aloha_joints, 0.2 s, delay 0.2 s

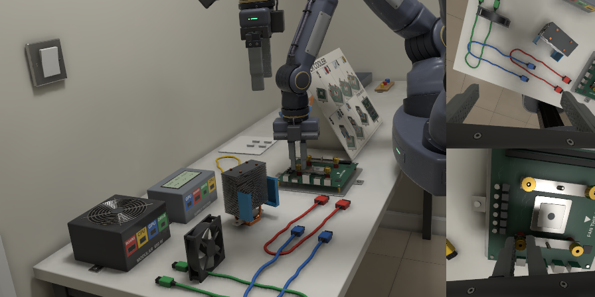R joints -34 56 -13 105 -14 30 134, 412 -19 53, -1 0 -100, -100 9 1, 14. L joints -11 13 -15 88 -17 78 0, 444 303 342, 0 0 -100, 0 -100 0, 110. Torso joints 565. Base. Camera 320 1186 500, 22 -93 -31, -98 -20 -10
[-0.185, 0.231, -0.255, 1.537, -0.299, 1.368, -0.004, 1.00, -0.599, 0.977, -0.231, 1.830, -0.239, 0.518, 2.331, 0.13, 0.565, 0.000, 0.000, 0.000]

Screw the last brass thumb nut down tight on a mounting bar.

[-0.185, 0.231, -0.255, 1.537, -0.299, 1.367, -0.004, 1.00, -0.699, 1.003, -0.362, 1.827, -0.019, 0.511, 2.698, 0.26, 0.565, 0.000, 0.000, 0.000]
